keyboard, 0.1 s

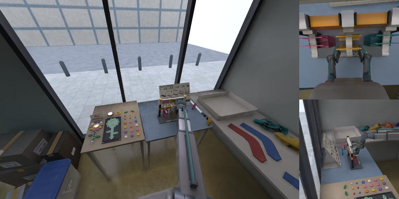R 256 764 787, -10 89 45, 98 1 20, 51. Base. Camera 823, 0 60 80, 100 0 0

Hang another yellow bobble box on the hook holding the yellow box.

> w1 x1
